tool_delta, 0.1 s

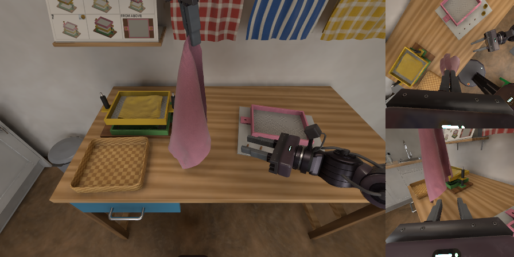R 164 398 305, -80 27 54, 56 0 83, 36. L 2 127 371, 16 98 11, 53 1 -85, 2. Base. Head 0 47. Camera 595, 0 73 68, 100 0 0

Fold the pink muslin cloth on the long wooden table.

R502499504499502501500 L498497500499500512498
